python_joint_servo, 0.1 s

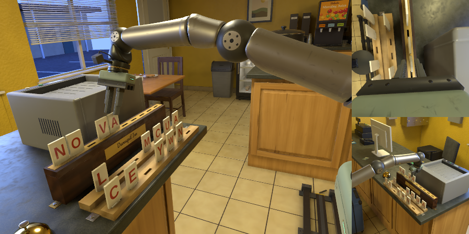R joints 6 63 8 31 15 84 85, 769 30 171, 7 37 -93, 100 0 7, 24. Torso joints 585. Base. Camera 253 573 405, 44 -83 -35, -89 -45 -7
arm.servo_j([0.108, 1.092, 0.135, 0.546, 0.263, 1.460, 1.484])
arm.gripper.move(0.024)
torso.move(0.585)
base.move(0.000, 0.000, 0.000)

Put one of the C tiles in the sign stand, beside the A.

arm.servo_j([0.062, 1.027, 0.094, 0.604, 0.215, 1.448, 1.522])
